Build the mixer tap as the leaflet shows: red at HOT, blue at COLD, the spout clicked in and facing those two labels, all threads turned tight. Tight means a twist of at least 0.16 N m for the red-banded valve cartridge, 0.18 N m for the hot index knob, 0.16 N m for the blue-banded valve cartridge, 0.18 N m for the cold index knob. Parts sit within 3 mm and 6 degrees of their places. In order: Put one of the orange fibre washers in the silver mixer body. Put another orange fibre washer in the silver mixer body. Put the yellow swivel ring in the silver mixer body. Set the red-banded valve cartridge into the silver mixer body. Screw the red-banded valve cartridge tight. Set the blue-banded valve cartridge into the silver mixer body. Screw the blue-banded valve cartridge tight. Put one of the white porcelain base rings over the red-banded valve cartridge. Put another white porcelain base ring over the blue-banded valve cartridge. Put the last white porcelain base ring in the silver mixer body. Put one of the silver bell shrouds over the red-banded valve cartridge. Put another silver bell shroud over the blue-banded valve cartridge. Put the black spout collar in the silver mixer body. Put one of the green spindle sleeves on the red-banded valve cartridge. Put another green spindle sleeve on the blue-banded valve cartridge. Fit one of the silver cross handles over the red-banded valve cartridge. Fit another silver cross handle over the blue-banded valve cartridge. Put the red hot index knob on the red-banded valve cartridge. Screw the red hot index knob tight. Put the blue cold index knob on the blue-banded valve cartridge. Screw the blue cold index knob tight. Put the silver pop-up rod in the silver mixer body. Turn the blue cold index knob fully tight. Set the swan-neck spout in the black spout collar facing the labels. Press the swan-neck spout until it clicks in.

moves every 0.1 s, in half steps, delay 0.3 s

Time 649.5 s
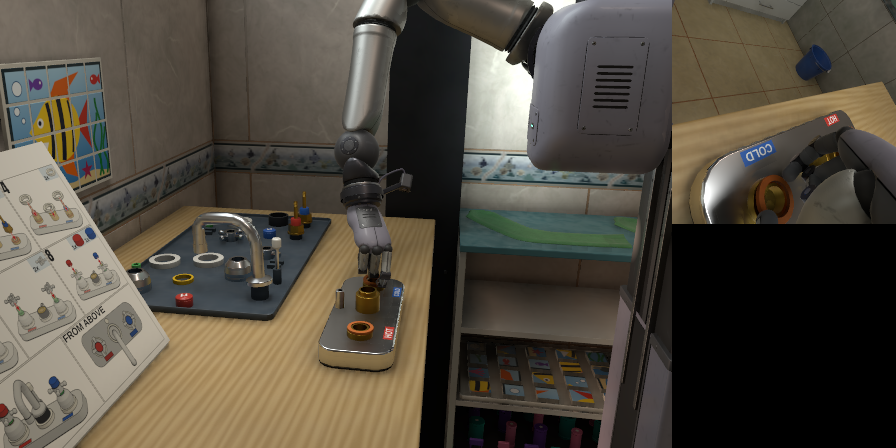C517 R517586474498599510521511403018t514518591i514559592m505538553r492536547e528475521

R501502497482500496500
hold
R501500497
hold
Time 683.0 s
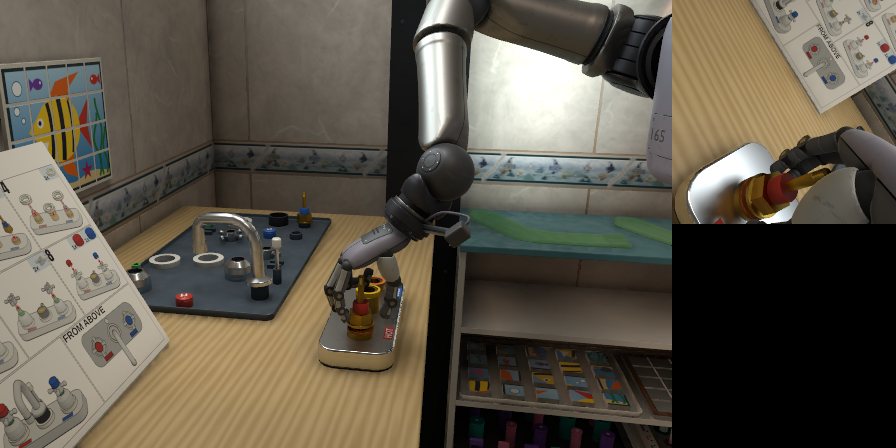C517 R511581435500600500402500482037t513515604i520565605m506565605r492534555e545484490

Ri500501500
hold
hold
R502500498t500505500i500495500m500496500
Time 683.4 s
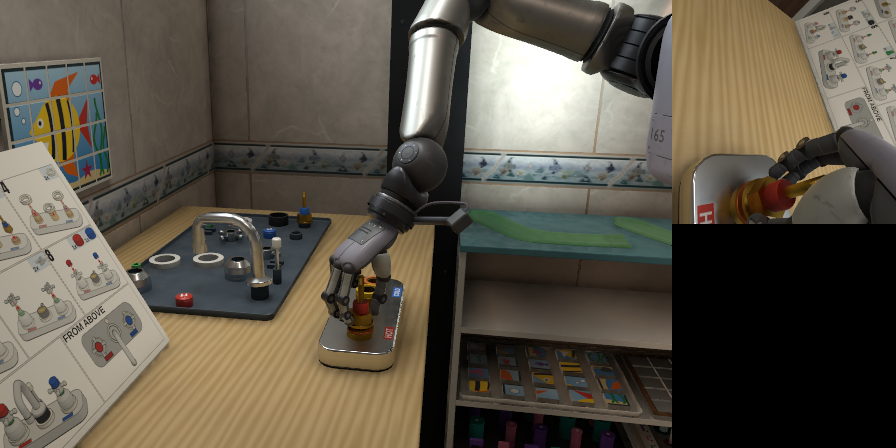C517 R510581435501600500415500447032t513518604i520562606m506562604r492534555e547481495

Ri500496501
Rt500506500i500496500m500496500
Rt500500499i500494500m500496501
Rt500499500m500496501
R502500498500508500500t500502500i500499500m499500500
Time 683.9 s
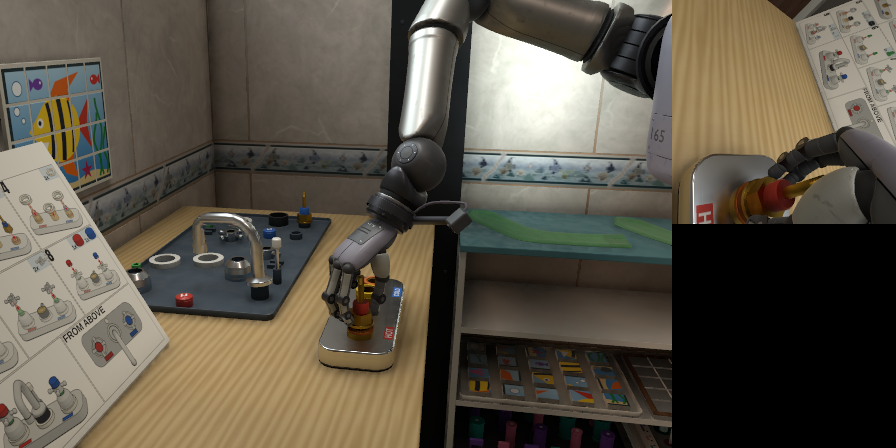C517 R510581435501600500415500447029t512519605i520560605m506560605r492534556e547482495

R504500501500548500500t501511498i499498499m500498499r500500499e495514493
R509498502500594500500t502519495i499495498m500495497r500500497
R510498500500630500500t503522493i499491497m500492496
R510498498502648500500t503520494i499490497r500500497
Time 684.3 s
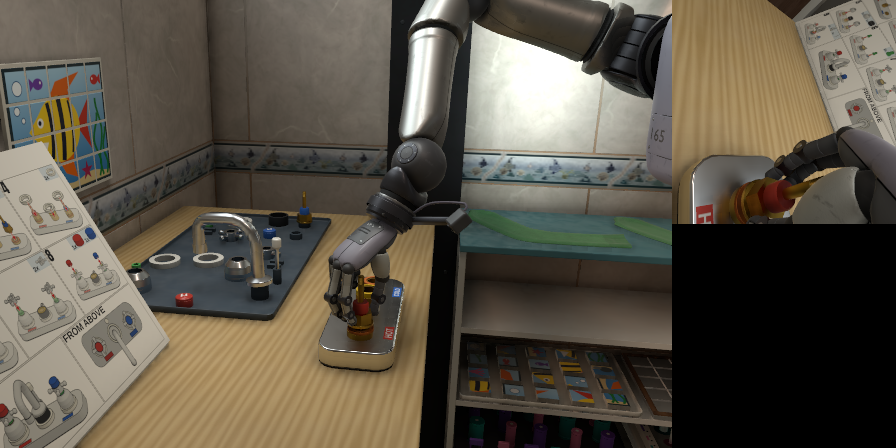C517 R510581435501600500415500447026t512518605i520556606m505556606r492534556e547482495

R511496496502654500500i498488497m499491497r500500498e488536411
R511496496502656500500r500500498e490548412
R511496496502656500500r500500498e493558418
R509498494502656500500
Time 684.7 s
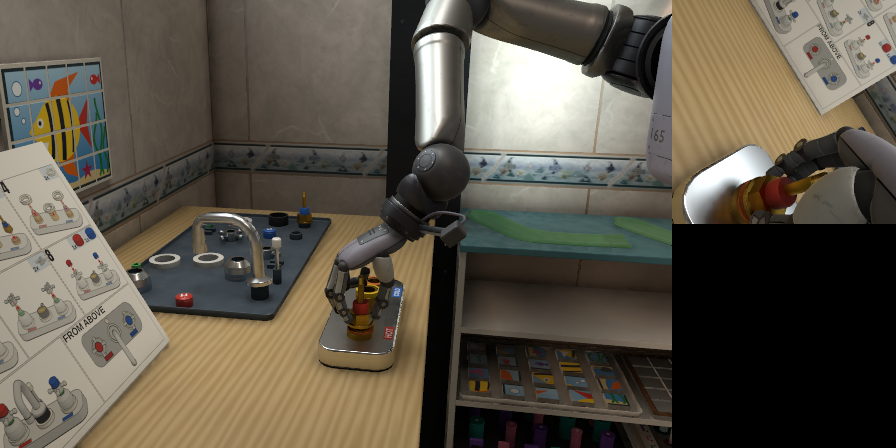C517 R510581435501600499400501502022t512522604i520557605m505557605r492534553e545485489

R508498497502654500500i498487496r500500498
R506498497502654498500
R504498497500656498500
R502498500500656498500r500501498
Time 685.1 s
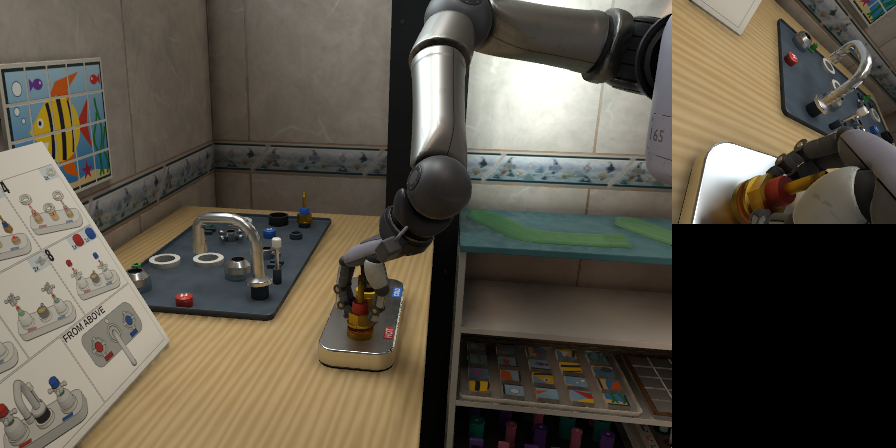C517 R510581434500600499436501577022t513523604i520558606m504556605r492534550e543493476

R500498502500656500500
R500498502500648500500t501514496i499490497m500495498r500501499
R498498502500610500500t500505499i500497500m500499500r500499501
R498498502500556500500t500500499i500501500m500501500
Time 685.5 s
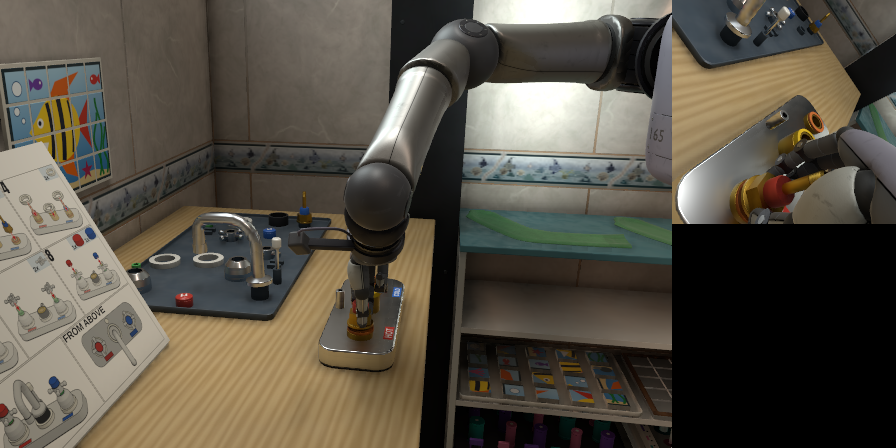C517 R510581434500600500515500599021t513523604i520557606m504555605r492534549e544504466

R498498502500480500500t500499500i499503500m500503500
R500500502500414500500t501499500i499504500m500504500
R502498502500372502500t501498500i500505500m500505500
R504498501500352502500t500492500i500508500m500509500r500500503
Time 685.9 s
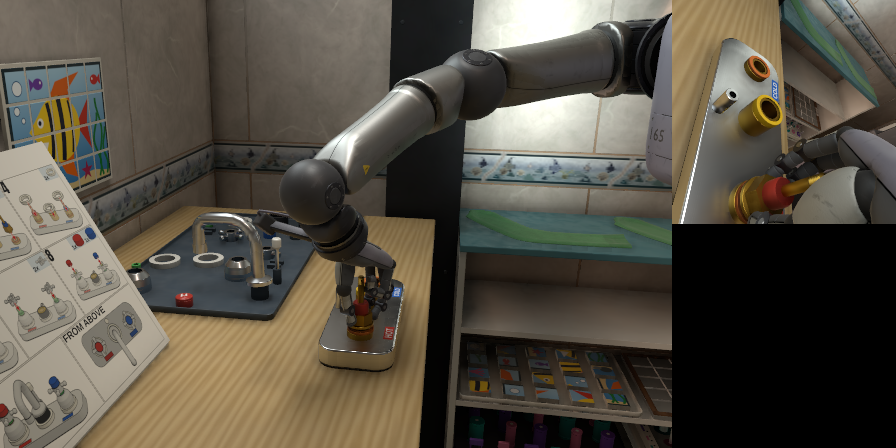C517 R510581434500600500572500569023t512520604i521557606m504555605r492534548e546512462

R506498499500346500500t500493500i500506500r500500504
R508498499500344500500m501505500r500500505
R510498498500344500500t500498500r500500504
R512498498500344500500
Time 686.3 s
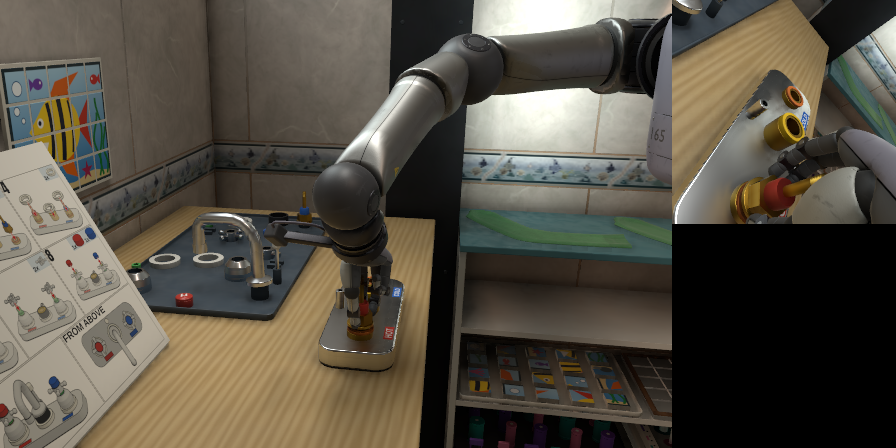C517 R510581434500600500526500597033t513517604i520563606m504561605r492533549e545506465

R512498498500344500500
R510498498500346500500
R508498501500346500500
R507498503502346500500t500504500i500496500m500496501e511462596
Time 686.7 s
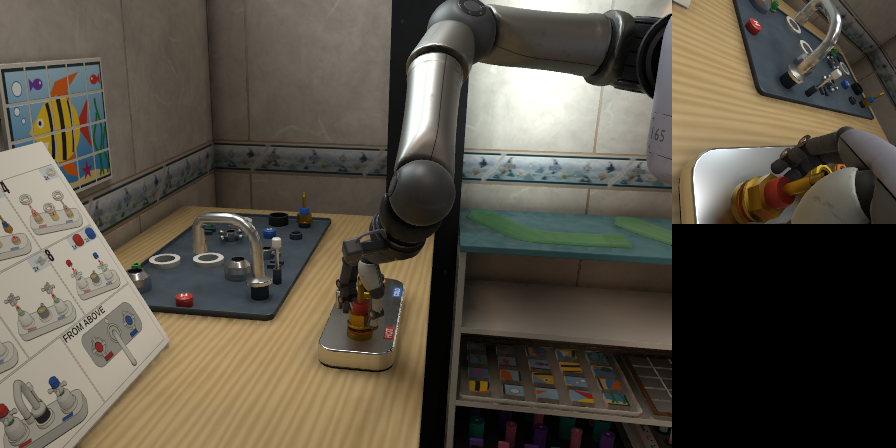C517 R510581434499600499445500583042t513512604i520567606m505566605r492533555e544494474

R503500504500344500500t500506500i500497500m500498500
R499500504500352500500t500503500i500497500m500498500
R496500501500390500500t500510500i500493500
R491498496t500504500i500494500
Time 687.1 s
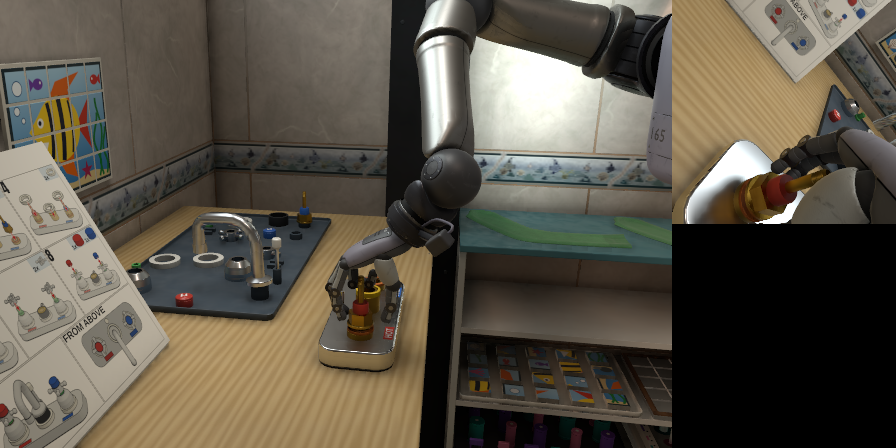C517 R511581435500600499401500514041t513513604i520566606m505566605r492533555e545485486

R493498493500474500500t500504500i500499500
R497498494t500504500
Rt500503499i500496499m500499500
R500498498500508500500t501510497i499492498m500495499r500501499
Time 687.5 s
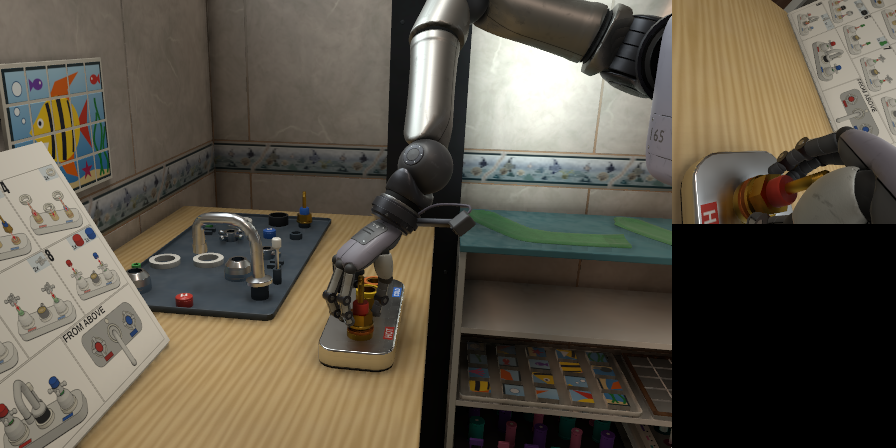C517 R510581435500600500413500450029t513521605i520561606m505564605r492533555e547482496

R502498500500548500500t501517495i499489498m500492498r500500497
R504498501500594500500
R508498501500632500500t502517495i499491498m500496499r500500498e487522439
R510498500500650500500t503517495m500496499r500500498e486532423
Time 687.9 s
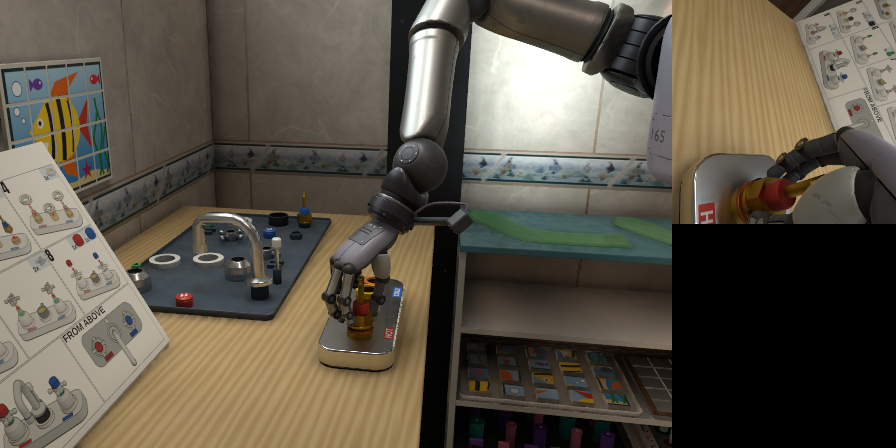C517 R510581435500600500415500447026t513521604i520558605m505562605r492534555e547482496

R510498498502654500500t503519494i498488497m499494498r500500498e486542415
R511498496502654500500r500500498
R511498496502654500500r500500498
R509498496502656500500
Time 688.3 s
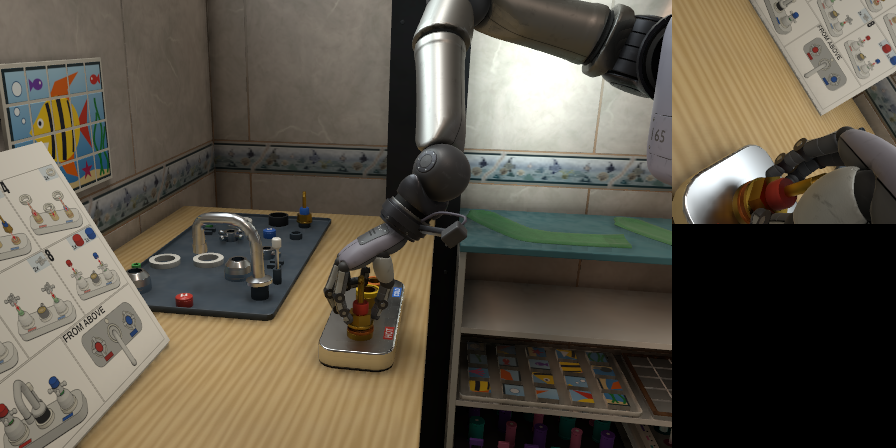C517 R510581435501600499400501503022t512524604i521558605m506558604r492534552e545485488

R508498497502656498500i497487496m500493498r500501498
R506498499502656498500
R504498501500654498500
R504498501500654498500
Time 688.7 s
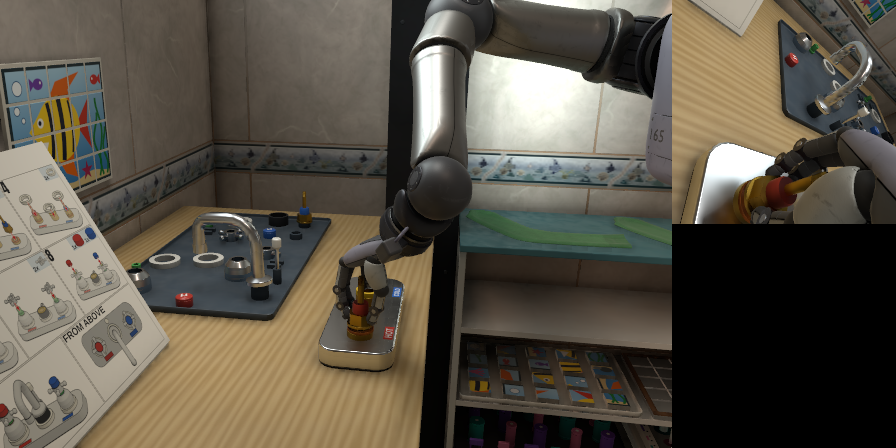C517 R510581434499600499436500577021t513525604i521558606m505558604r492534549e544493475

R505498503500656498500m500494498r500501499
R503498504500648498500t500514496i498490498m500496499
R500498502500608498500t500505499i499497500m500499500r499500500
R500498502500556500500t500500499i500501500m500501500r500499501
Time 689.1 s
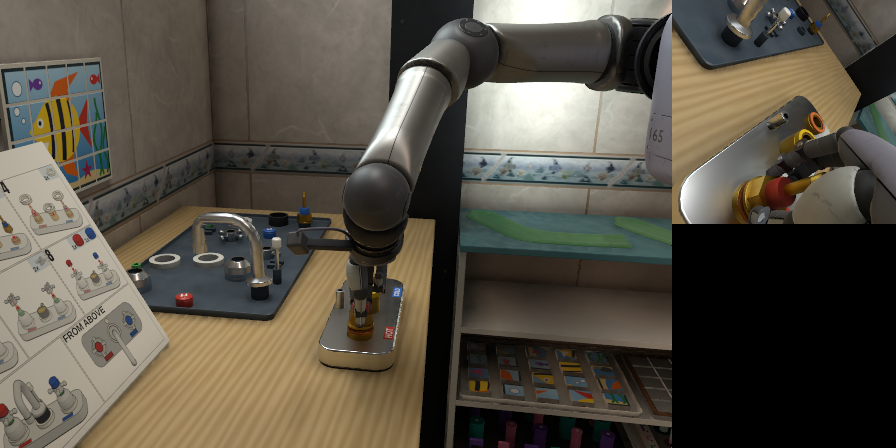C517 R510581434500600500515501599021t514524604i520558605m505557604r492535548e545504466

R500500500500478500500t500499500i500503500m500503500
R502500500500414502500t500498500i500504500m500504500
R502500502500370502500t500497500i500505500m500505500
R506498501500352502500t499491500i500507500m500507501r500500503
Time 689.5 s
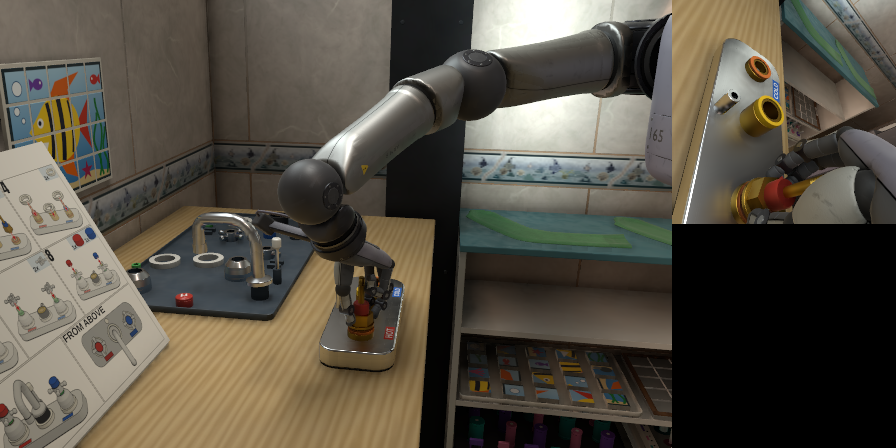C517 R510581434501600499572500570024t514521605i520558606m505558604r491535547e546512462

R506498501500346502500m500505501r500499505
R508498499500344500500t499495500r500499505
R510498498500344500500i499501500r500500504
R512498498500344500500r500500503
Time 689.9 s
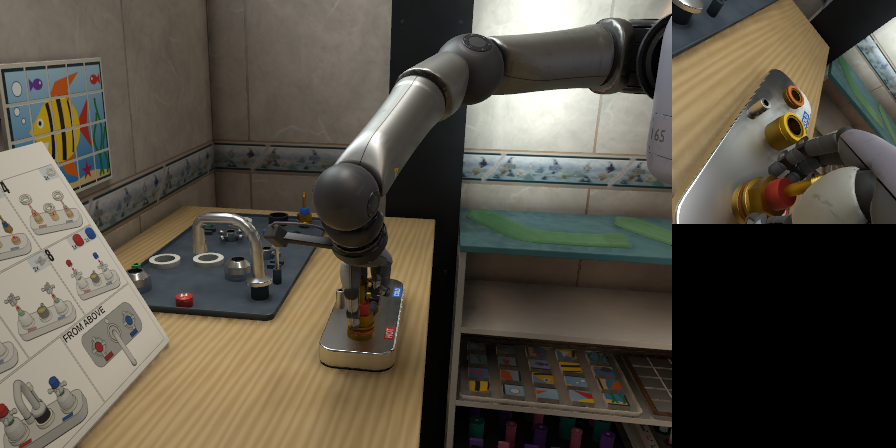C517 R510581434500600500526500597034t514517605i521564606m505563604r492534549e545506465

R510498498500346500500
R508498497500346500500
R511498502500346500500
R511498506500344500500t500504500i500495500m500497500
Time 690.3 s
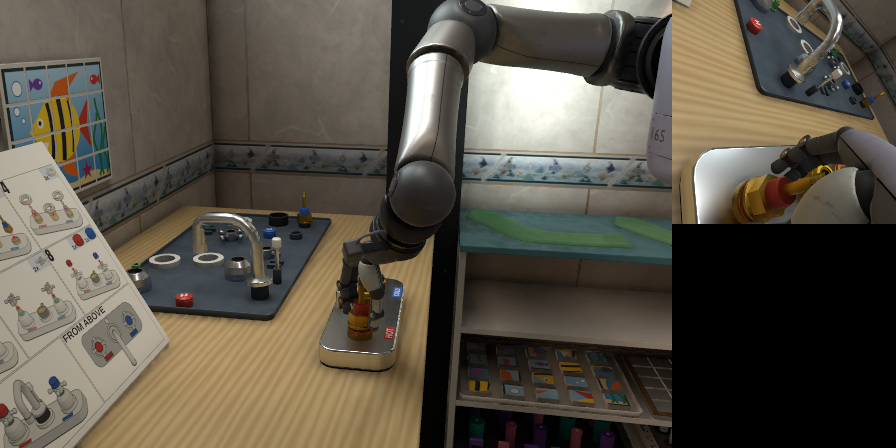C517 R511581434500600499444500583042t513512605i520567606m505566605r492534554e544494473

R503498504500344500500t500505500i500497500m500498500e515466591
R492500499500352500500t500503500i500497500m500497500
R489500496500392500500t500506499i500496499m500497499
R491498498500436502500t499500500i500499500m500499500
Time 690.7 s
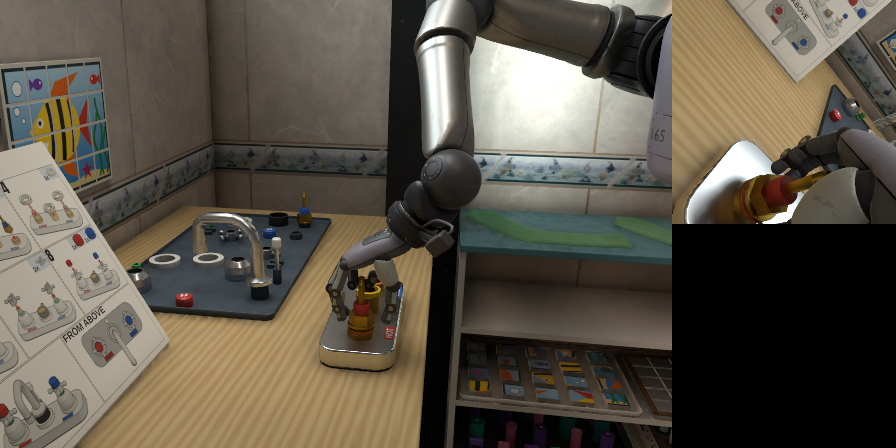C517 R511581435500600499401500514041t513513605i520566606m505566605r492534555e545485486

R497498496t500499500
hold
Rt500499500
hold
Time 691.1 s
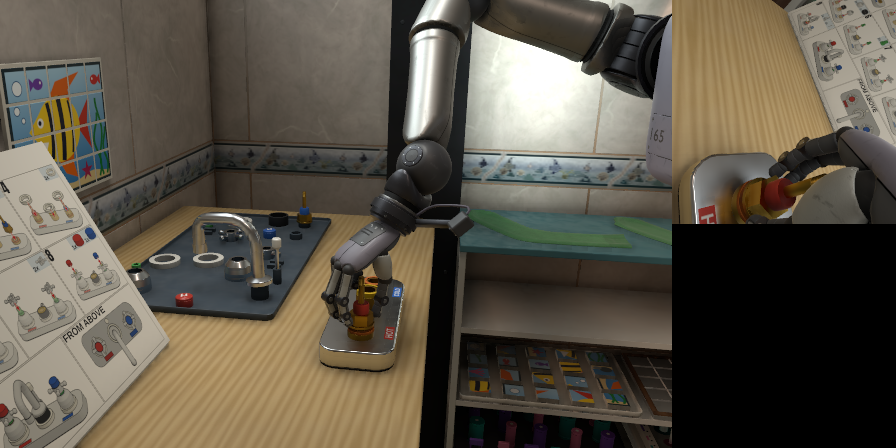C517 R510581435500600500413500450032t513518604i520562605m505562605r492534555e546482495

Rt500505500i500494500m500495500
R502498498500502500500
Ri500493500m500495500
Rt500504500i500495500m500495500
Rt500502500i500497499m500499500
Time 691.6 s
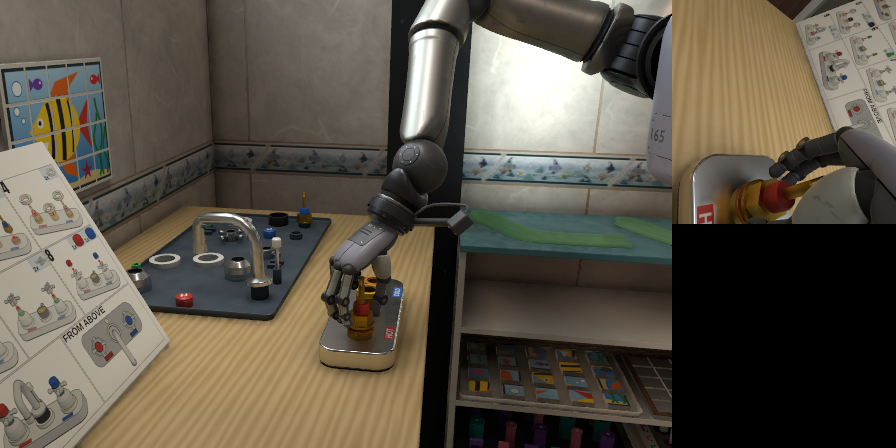C517 R510581435500600500415500447032t513517604i520562606m505562605r492534555e547482495

Rt501510498i499494498m500497499r500500499
R504500499500524500500t502518495i499491497m500494497r500500497
R506500501500570498500t502520494i499489497m500492497e492514481
R509498502500614498500t502520494i499488497m500491497
R512498500500642500500r500500498
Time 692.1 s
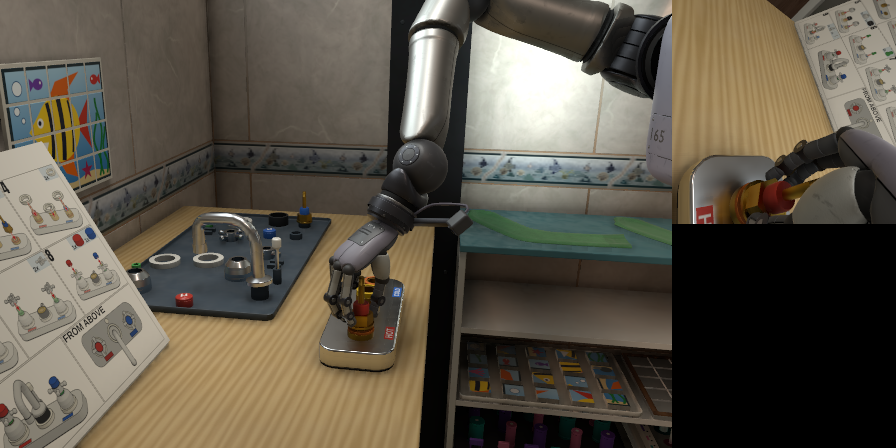C517 R510581434500600500415500447024t513520605i520557606m505556605r492534555e547482495

R514498499502652500500r500500498
R515498495502654500500r500500498
R515498495502656500500
R513498494502656498500i498487496m499490496r500500498
